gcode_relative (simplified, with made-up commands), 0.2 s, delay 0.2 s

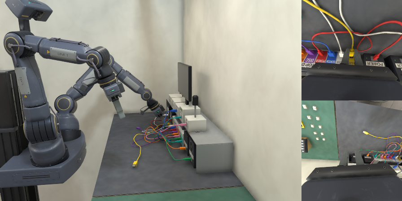R 397 -308 274, 30 6 -95, -21 98 0, 20. L 642 297 34, 52 0 -86, 0 100 0, 14. Base. Camera 448 -1214 521, 7 97 -22, 100 -8 -4

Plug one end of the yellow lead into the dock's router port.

T2 G91 G1 X0.2 Y-0.7 Z0.0 A0.0 B0.0 C0.0 S0.0
